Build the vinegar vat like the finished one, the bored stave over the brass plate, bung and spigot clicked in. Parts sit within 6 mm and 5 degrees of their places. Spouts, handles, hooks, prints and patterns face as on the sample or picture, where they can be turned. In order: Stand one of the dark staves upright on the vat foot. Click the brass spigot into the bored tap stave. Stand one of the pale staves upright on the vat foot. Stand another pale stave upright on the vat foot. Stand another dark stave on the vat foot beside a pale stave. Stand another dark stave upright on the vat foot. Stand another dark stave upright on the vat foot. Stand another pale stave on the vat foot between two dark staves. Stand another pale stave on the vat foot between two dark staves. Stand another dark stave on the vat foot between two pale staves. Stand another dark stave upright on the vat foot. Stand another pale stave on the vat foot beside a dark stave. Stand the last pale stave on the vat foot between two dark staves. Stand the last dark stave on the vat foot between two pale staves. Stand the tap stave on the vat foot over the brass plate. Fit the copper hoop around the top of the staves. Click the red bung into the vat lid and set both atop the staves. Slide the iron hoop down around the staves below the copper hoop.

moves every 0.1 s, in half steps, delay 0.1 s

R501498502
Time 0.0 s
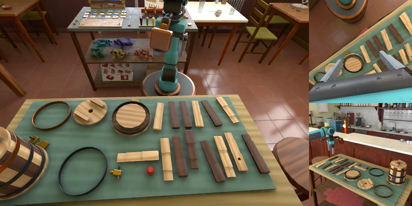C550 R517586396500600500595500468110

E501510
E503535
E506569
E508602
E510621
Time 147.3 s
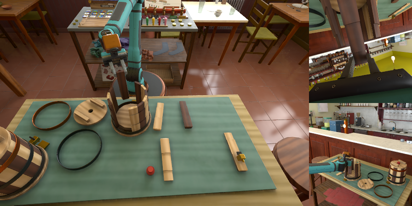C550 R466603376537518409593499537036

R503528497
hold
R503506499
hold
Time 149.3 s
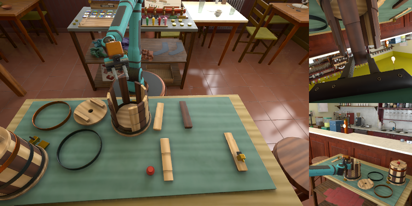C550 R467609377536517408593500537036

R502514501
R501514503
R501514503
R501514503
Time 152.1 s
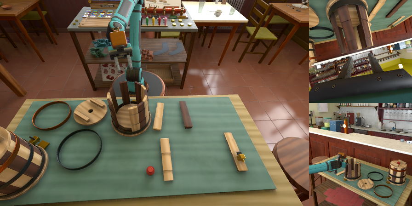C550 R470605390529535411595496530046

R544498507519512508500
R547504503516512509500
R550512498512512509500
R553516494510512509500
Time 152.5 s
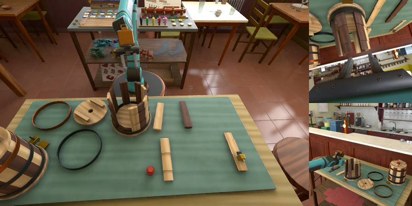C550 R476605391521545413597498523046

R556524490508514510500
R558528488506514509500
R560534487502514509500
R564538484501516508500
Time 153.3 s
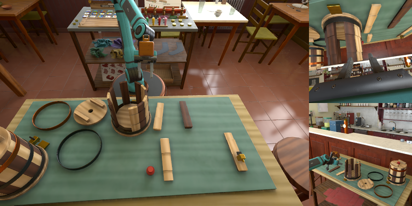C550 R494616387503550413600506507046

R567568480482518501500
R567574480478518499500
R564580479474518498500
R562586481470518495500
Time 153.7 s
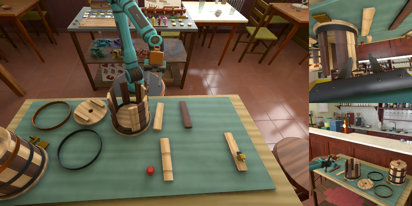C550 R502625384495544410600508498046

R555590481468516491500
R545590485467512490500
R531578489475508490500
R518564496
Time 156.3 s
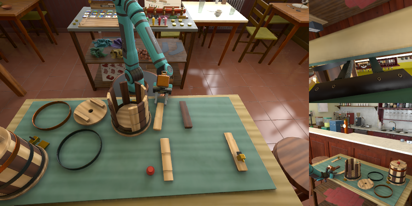C550 R513658380487524404599500486046

R500500502
R500498502500500500460
R500498502500500500460
R500498502500500500460
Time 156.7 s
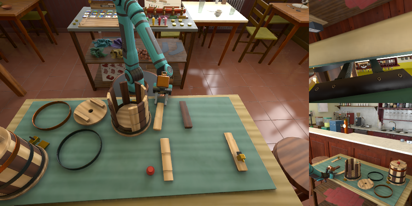C550 R513658380487524404599500486046

R500498502500500500490
R498496502500498500490
R498490502500498500490
R498480502
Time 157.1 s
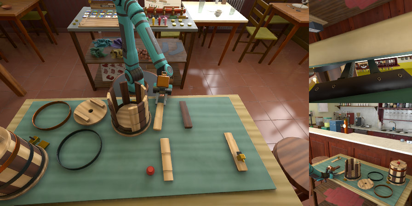C550 R513658380487524404599500487036

R500462502
R500448500500502500500
R501432490506504499500
R503420475516506496500
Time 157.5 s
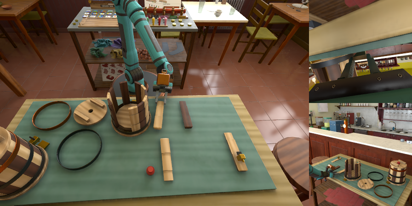C550 R513654380487525404599500487036

R504410457525510494500
R504406443533512491500
R502404427537514490500
R501404416540514487500
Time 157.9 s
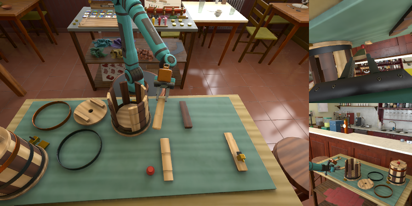C550 R513641374483538409598500481036

R500406406544514485500
R494410401546514484500
R487414398547512482500
R480418396547512481500
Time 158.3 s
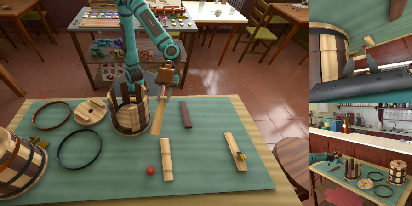C550 R513628359480559422596498473036

R473424398548512480500
R462428399548512479500
R452436404548510480500
R439442411548510479500
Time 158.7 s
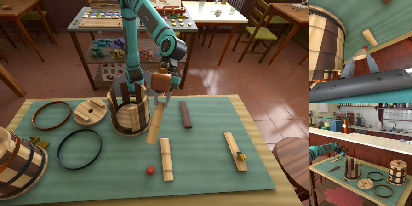C550 R509617344482579441594496466036

R426450423549510477500
R414456433550510479500
R400464446549508478500
R390472458550508479500
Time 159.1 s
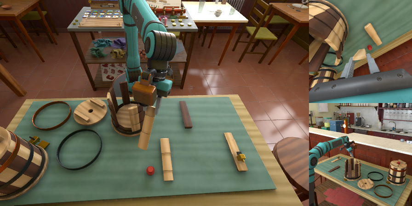C550 R498610331489593464591495460036

R384480471549508478500
R380486483550508479500
R381492493550508478500
R384496504548506480500
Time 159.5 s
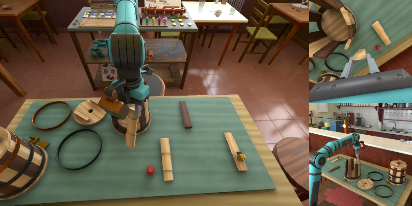C550 R481607326500599489589495455036

R392500513546506481500
R403504522543506484500
R419506528538506486500
R439506534532504487500
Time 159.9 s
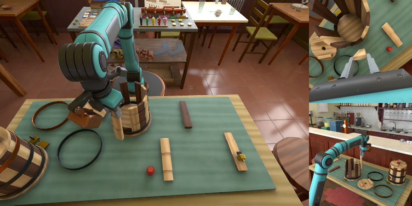C550 R465607328510599513587498451036

R468508537
R491508540511502496500
R507508535
R510506529503500501500
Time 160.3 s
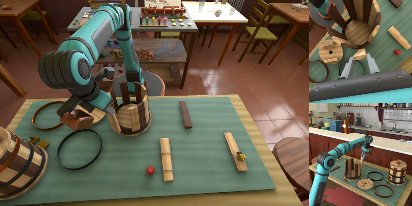C550 R460609333515596524586499450036

hold
hold
R500498504
hold
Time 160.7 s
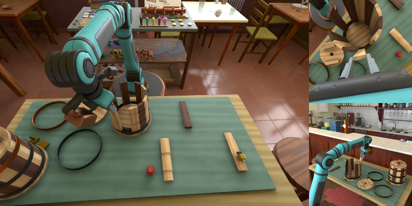C550 R461610335514596525586500450036

hold
R500498504
R502500508
R504502511502500499500
R506504515
R505506513
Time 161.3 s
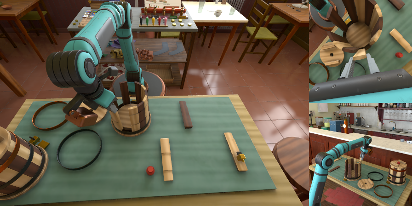C550 R462610336514596525586500450036

R503508510
R501510506
R500512504501500502500
R499514503
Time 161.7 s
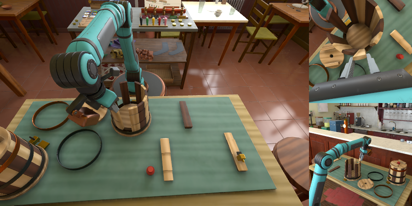C550 R462612337515596525586500450036

R499512503
R498512504
R498512504
R498514504
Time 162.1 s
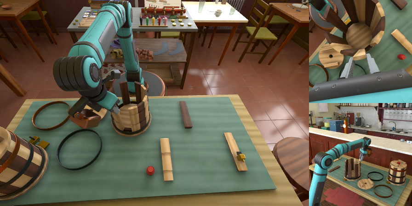C550 R462614337514596526586501450036

R499514503
R499514503
hold
R499504503
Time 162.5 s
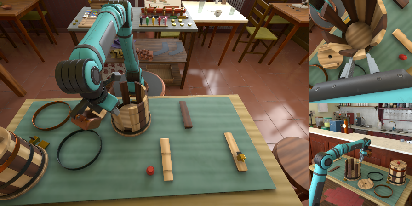C550 R462617337514596526586501450036

hold
hold
R499498503499500498510
hold
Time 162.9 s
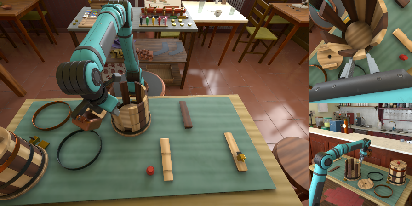C550 R462618337514596526586501450036

hold
R499498503500500500500
R498496501
R494492494
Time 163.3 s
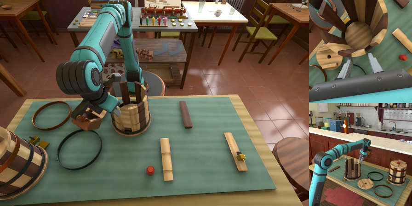C550 R462618337514596526586501450046

R490484487
R481474476
R479468464
R494476450497496499500
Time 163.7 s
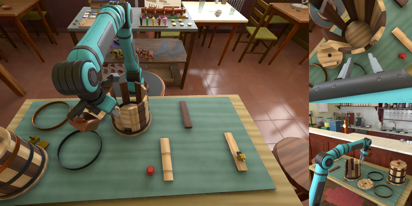C550 R461616335514596526586501450046

R518488439494492501500
R548506431490484503500
R572522425488480502500
R591536420486474503500
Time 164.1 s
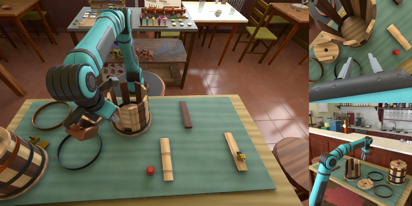C550 R464614326512596523589500454046

R604546418486470503500
R613552419484466503500
R619558422482464503500
R621560424482464502500
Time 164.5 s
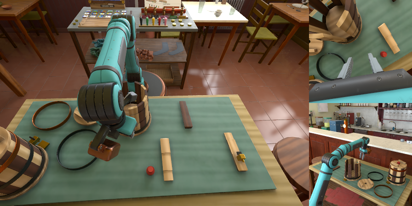C550 R479621313507598518595499468046

R623564424482464501500
R621564426482464503500
R620566428482466502500
R615566431482468503500
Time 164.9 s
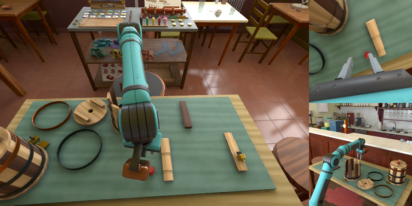C550 R497631301503599510599499487046

R608564436484472502500
R594564442486476501500
R581560450488480500500
R552556466
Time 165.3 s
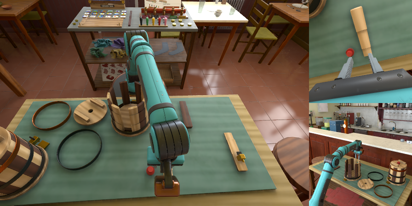C550 R513642291500600503600499502046

R531550483
R510540494498498500500
R502526500
R500514502
